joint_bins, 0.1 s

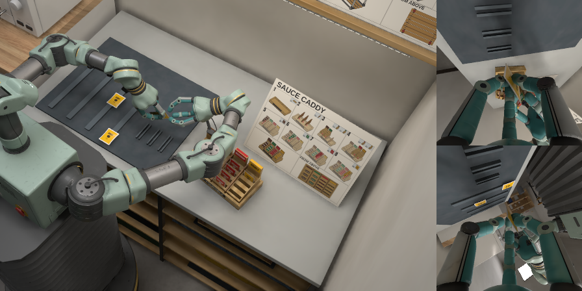R joints 81 30 -92 51 -70 118 6, 524 -128 176, -48 76 -44, -62 5 78, 21, tips 0 -18 147, 16 9 147, -16 9 147. L joints 79 13 -77 103 -139 97 88, 491 -86 167, 20 -36 -91, 86 50 -1, 0, tips 0 13 144, 2 -1 144, -8 -4 143. Torso joints 344. Base. Camera -289 -754 1575, 48 26 -84, 58 -81 9

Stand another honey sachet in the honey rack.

127 128 128 129 128 126 129 19 128 129 128 128 128 128 129 128 128 128 128 128 128 128 128 128 27 128 128 128 128 128 128 128 128 128 128 128 128 128
